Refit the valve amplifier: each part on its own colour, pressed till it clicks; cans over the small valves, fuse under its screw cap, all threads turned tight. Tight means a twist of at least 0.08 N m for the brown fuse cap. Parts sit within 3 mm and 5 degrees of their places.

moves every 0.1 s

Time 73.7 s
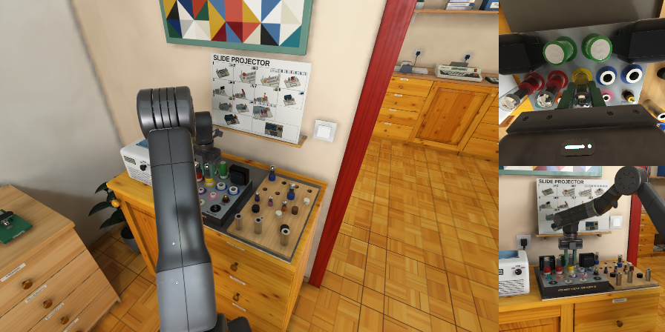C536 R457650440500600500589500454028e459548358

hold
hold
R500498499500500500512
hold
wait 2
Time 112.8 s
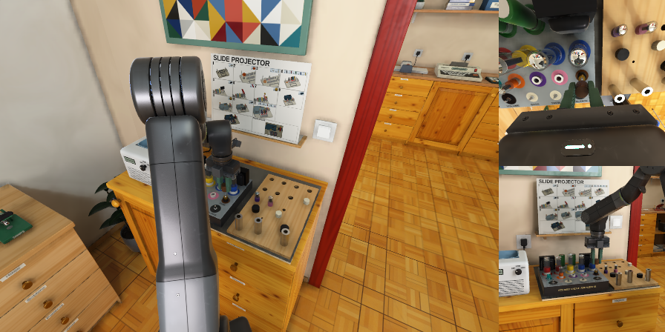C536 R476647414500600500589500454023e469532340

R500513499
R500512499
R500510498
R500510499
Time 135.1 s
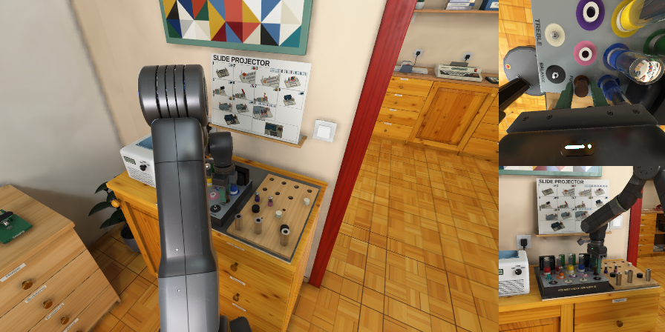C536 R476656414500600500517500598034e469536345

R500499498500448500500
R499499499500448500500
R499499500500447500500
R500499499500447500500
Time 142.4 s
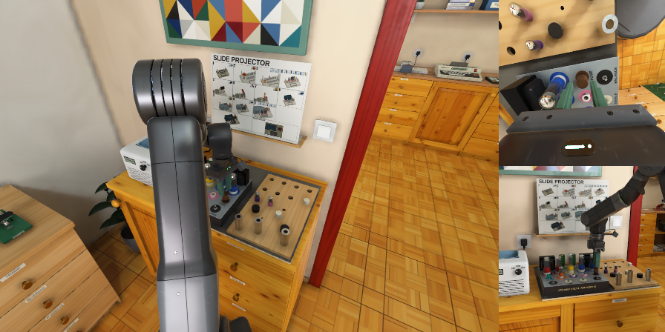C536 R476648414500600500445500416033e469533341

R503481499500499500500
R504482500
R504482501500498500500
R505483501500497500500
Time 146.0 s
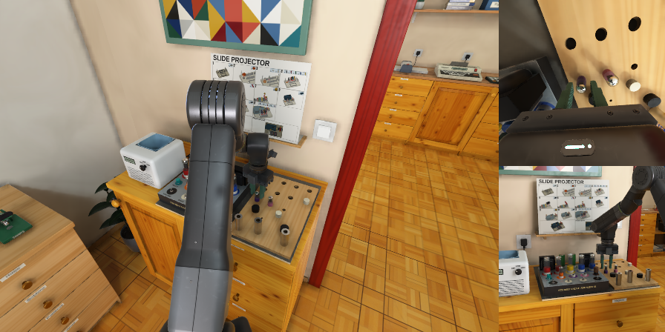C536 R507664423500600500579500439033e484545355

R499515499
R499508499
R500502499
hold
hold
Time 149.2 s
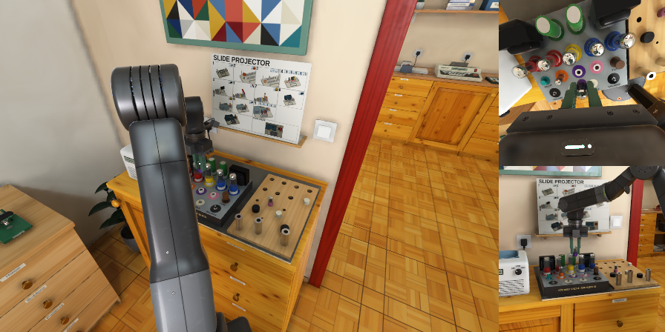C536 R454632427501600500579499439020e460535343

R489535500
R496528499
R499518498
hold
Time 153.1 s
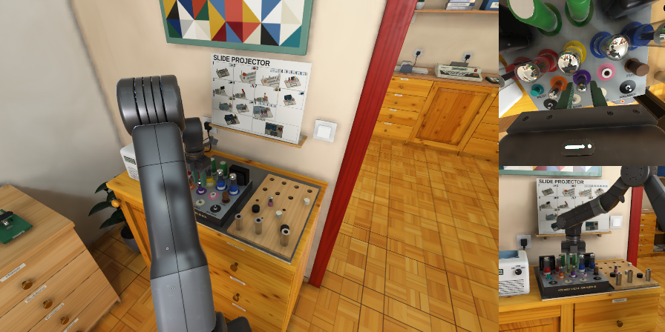C536 R451650427500600500579500439032e457540348

R518459496500499500500
R529463495
R540472494500498500500
R546483493500497500500
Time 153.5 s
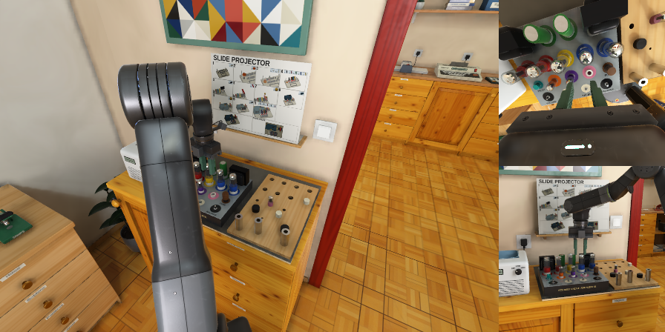C536 R460634426500600500580500440032e464534342

R549492492500496500500
R550499492500495500500
R550503491500495499500
R550506491500495499500
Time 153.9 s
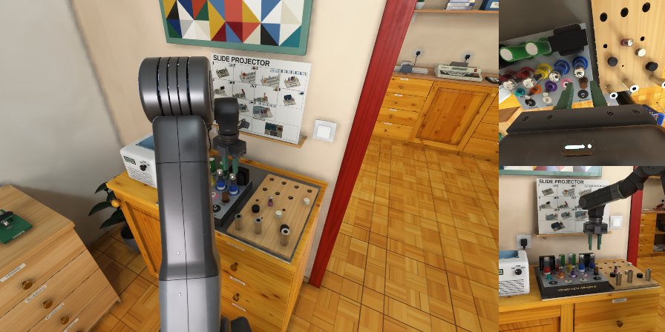C536 R484632422500600500584500446032e473532340

R549508492500495500500
R549511492500495500500
R547515492500496499500
R544520492500497499500
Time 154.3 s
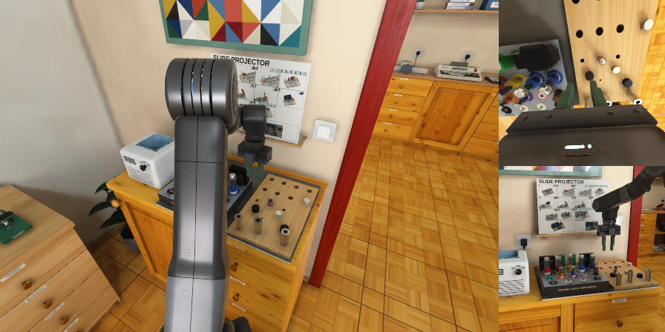C536 R506637419500600500588500452032e482533342

R538526493
R529532495
R517531496
R507526497
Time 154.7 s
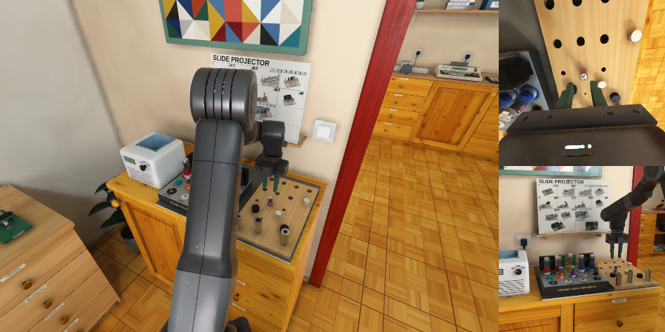C536 R519650417500600499588500453032e489538347

R502517498
R500508499
hold
hold
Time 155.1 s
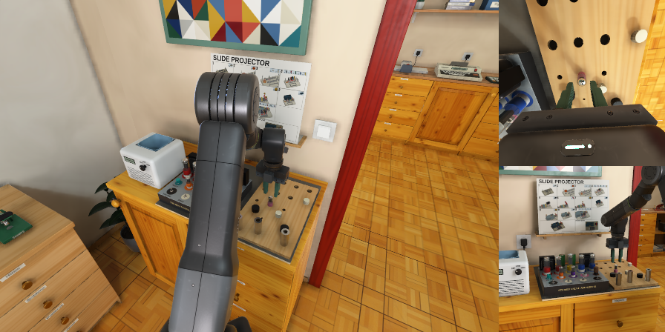C536 R519655417500600500588500453032e489540349

hold
R500507499
R500516499
R500522498
R499522498
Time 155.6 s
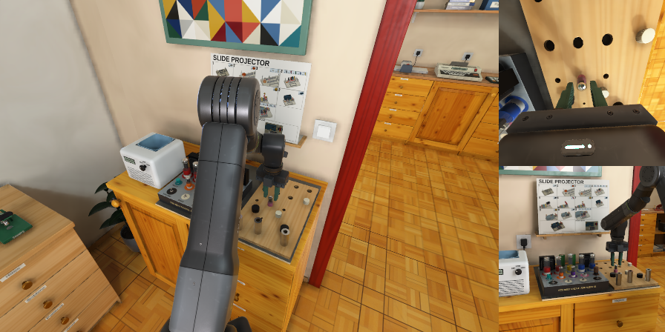C536 R519661417500600500588499453032e490543352

R499517498
R499511499
hold
R500501499
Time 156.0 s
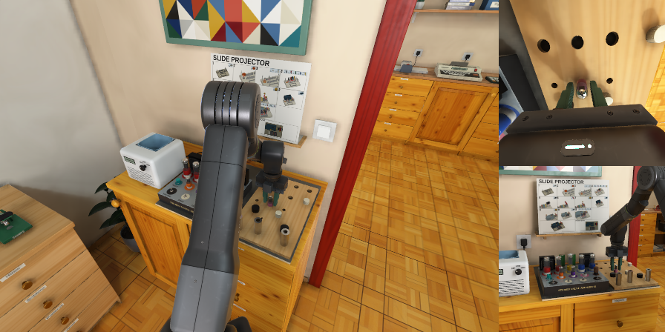C536 R519667417500600500588499453032e491545355

hold
hold
R499499499501499500468
hold
R499499499500500500500
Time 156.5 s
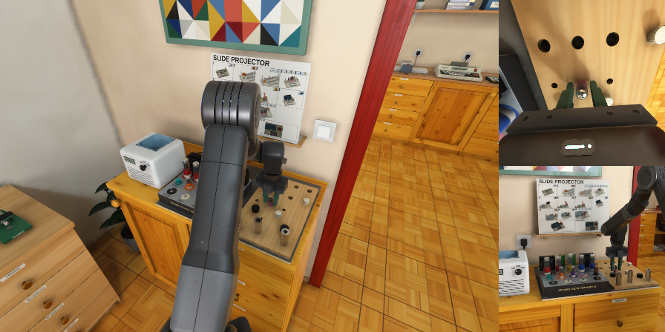C536 R519667417500600500589500454026e491545355

R500499499
hold
hold
R499497499
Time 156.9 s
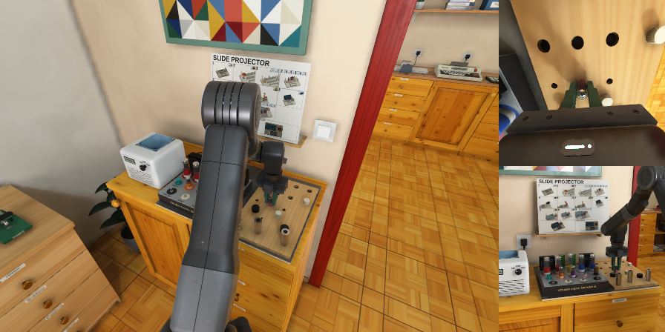C536 R519667417500600500589500454020e491545355

R499489499
R498480499
R496469499
R492460499
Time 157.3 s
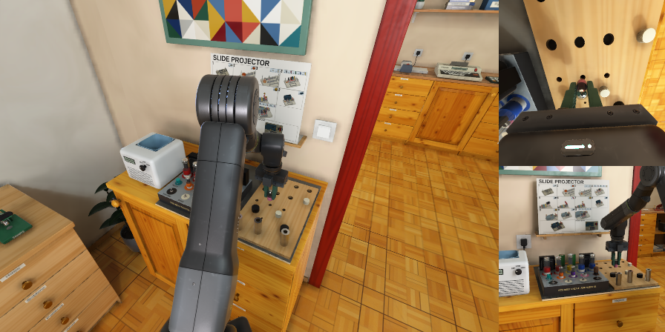C536 R518657417500600500589500454020e489541351

R484455499
R476454500
R468456501
R463460501
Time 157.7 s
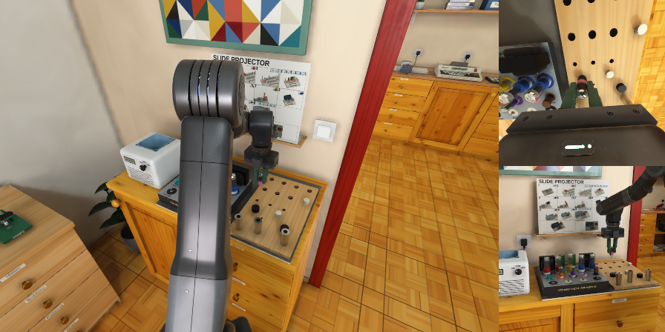C536 R507638418501600500589500454020e483533342

R459466501
R456470501
R453473501
R451477501
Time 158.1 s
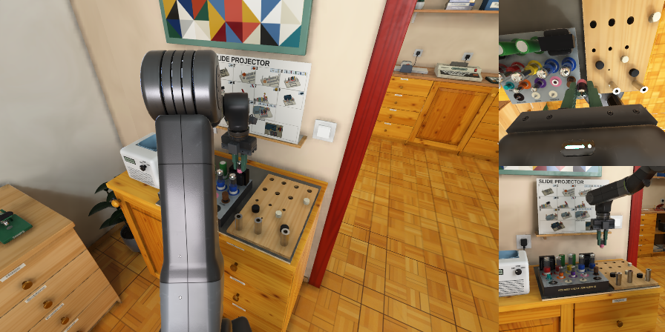C536 R488625419501600500589499454020e475529336

R449484502
R449494502
R455512501
R464529501
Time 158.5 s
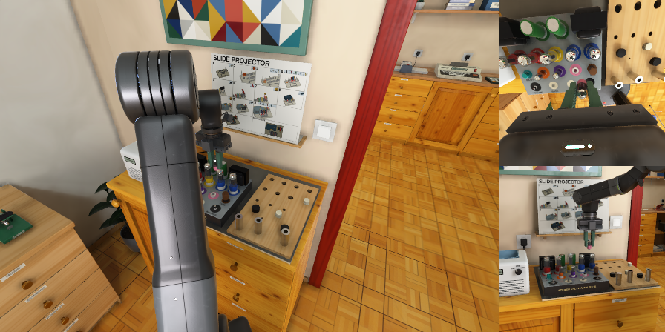C536 R469625420501600500589499454020e467529335

R478540501
R491541500
R498535498
R500525498
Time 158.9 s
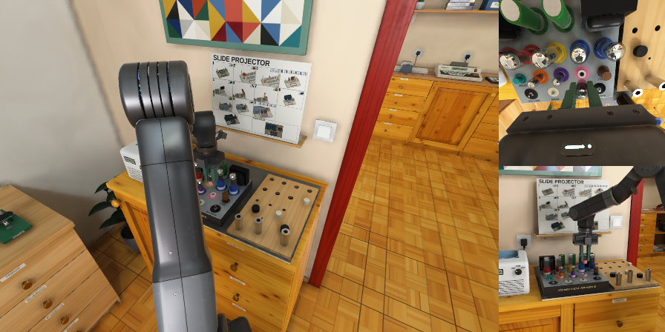C536 R463642420500600500589500454020e463534341

R500513499
hold
hold
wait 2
R500504499
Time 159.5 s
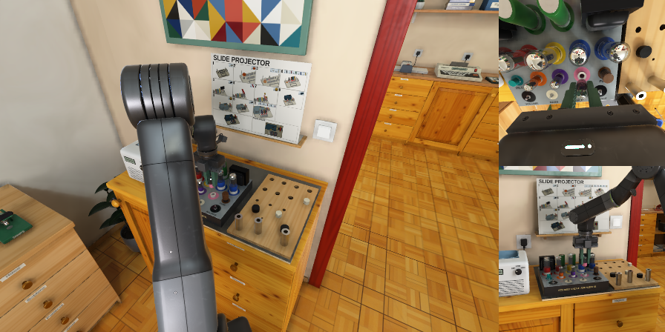C536 R463645420500600500589500454020e463535343

R500510499
R500514499
R500515498
R500513498
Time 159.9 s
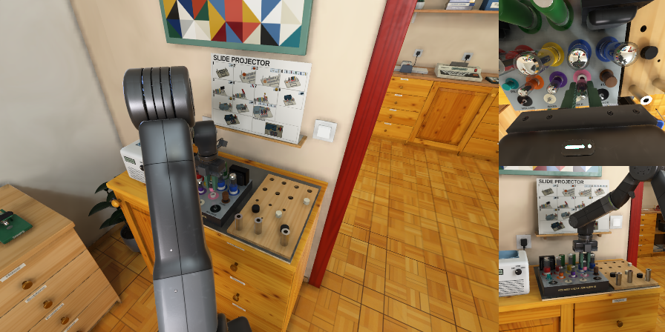C536 R463651420500600500589500454020e462537346

R500509499
R500506500
R500506499
R500506499
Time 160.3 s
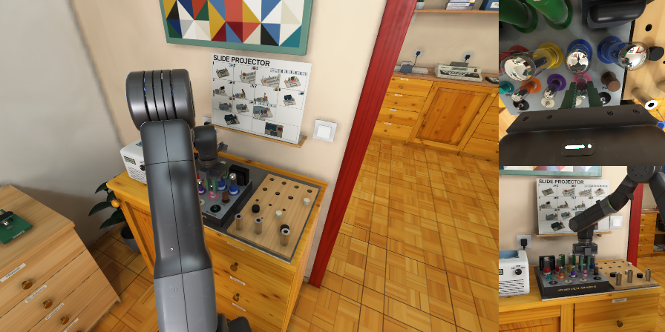C536 R463654420500600500589500454020e462538347

R500507498
R500509499
R500510499
R500509499
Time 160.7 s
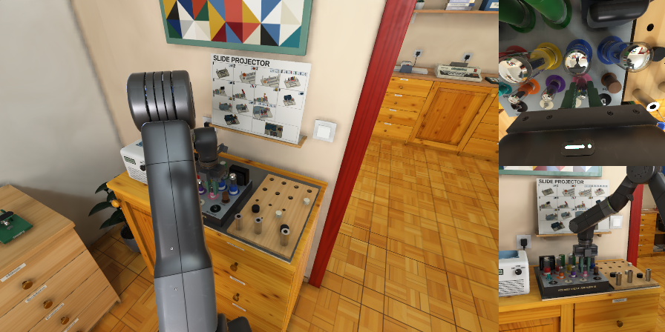C536 R463655421500600500589500454020e462539348

hold
hold
R500503499
R500499499
R500498499
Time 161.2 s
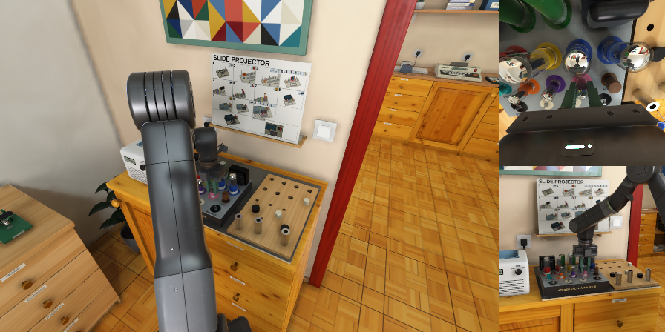C536 R463655420500600500589500454020e462539348

hold
hold
R500498499500500500518
hold
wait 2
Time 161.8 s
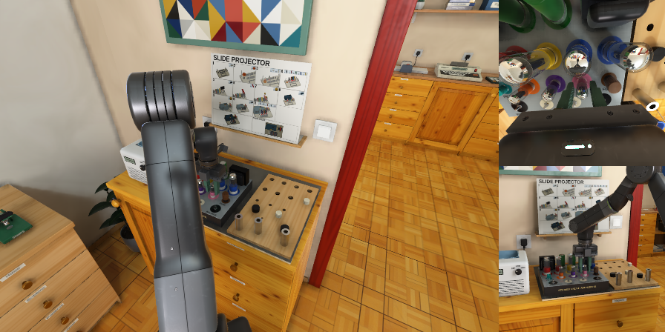C536 R463655420500600500589500454038e462539348

hold
hold
R500494498
R500483498
R502472495
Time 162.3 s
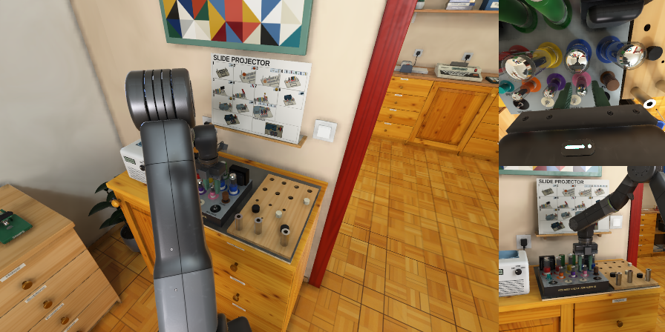C536 R463652420500600500589500454038e462537346

R507465491
R514467482
R522475473
R527486466
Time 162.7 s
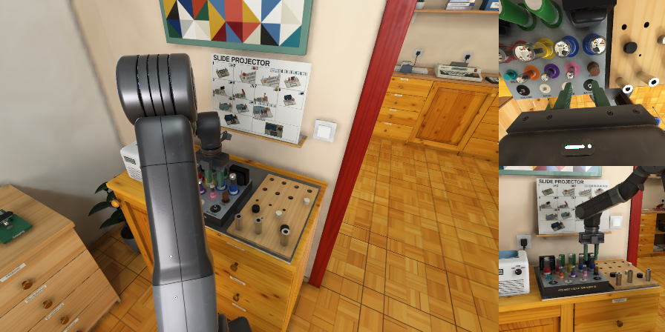C536 R469639413500600500589500454038e467529335

R530496463
R530504463
R529509463
R527515466500500500500
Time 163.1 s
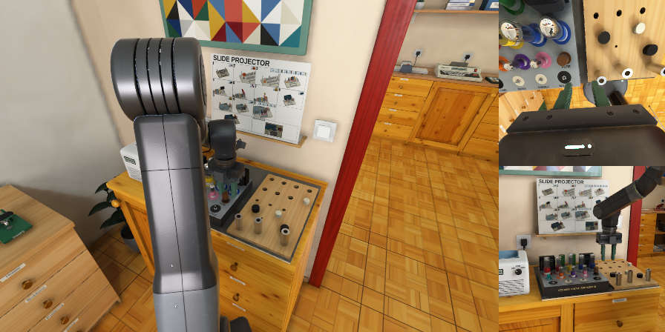C536 R482640398500600500589500454038e472524325

R523520471
R516522480
R508522489
R502516496
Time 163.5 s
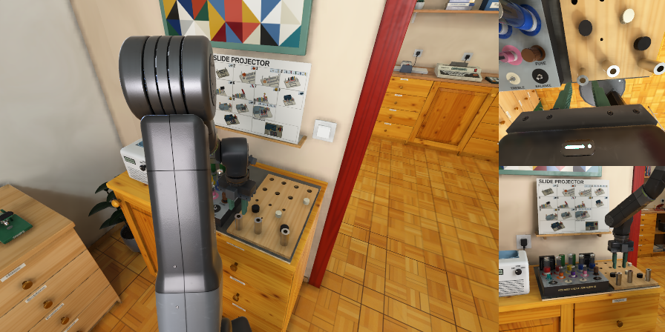C536 R489649389500600500589500454038e475524326

R500507498
hold
R500499499
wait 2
R500509500
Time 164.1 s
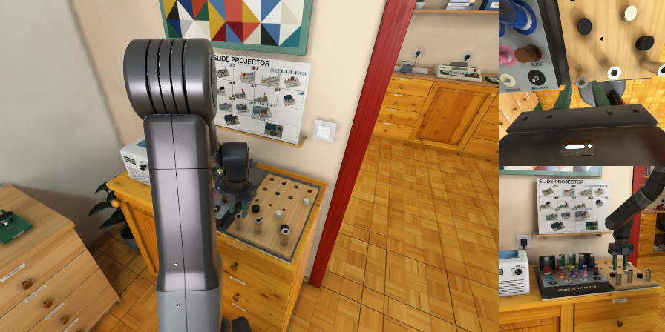C536 R489651388500600500589500454038e475524327

R500520500
R500527500
R500528499
R500522498
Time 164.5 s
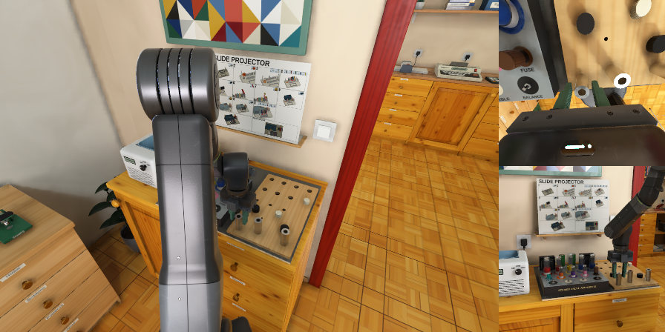C536 R490662389500600500589500454038e475529335

R500513499
R499506499
hold
hold
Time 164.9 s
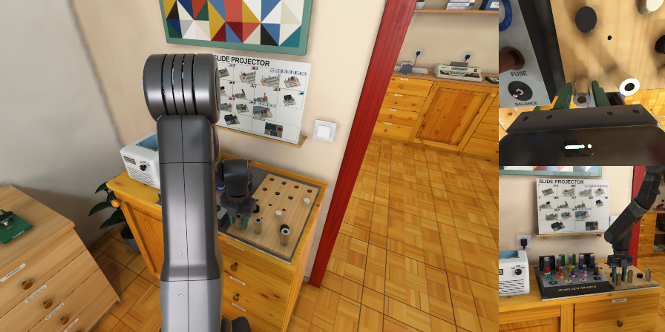C536 R489666389500600500589500454038e475531338

hold
R500499499500500500462
hold
hold
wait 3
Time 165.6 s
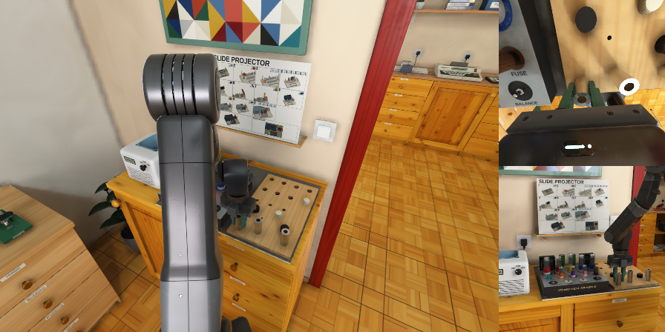C536 R489666389500600500589500454026e475531338

R500499499
hold
R500494499
R499485500
R496475503
R491466506
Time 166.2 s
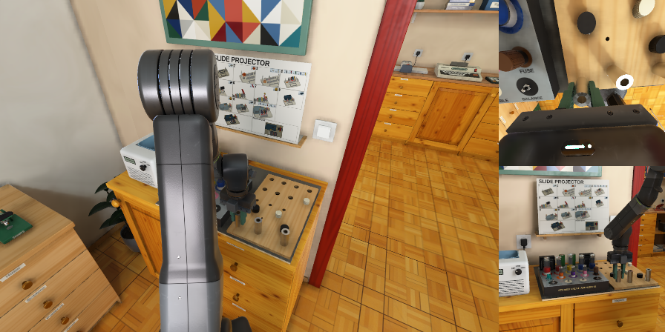C536 R489660389500600500589500454026e474528334

R484462512
R476461519
R470464525
R466470529
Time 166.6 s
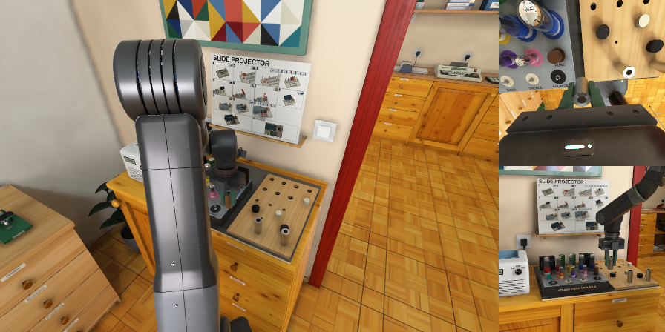C536 R479643397500600500589500454026e471525327

R463476531
R462480532
R461482533
R461483533
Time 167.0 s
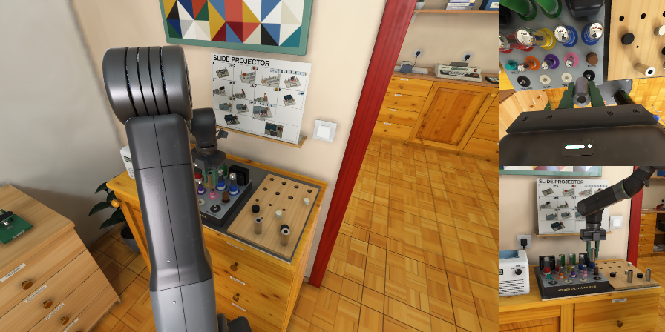C536 R465635410500600500589499454026e464528332

R460485533
R460487533
R462492532
R464498530
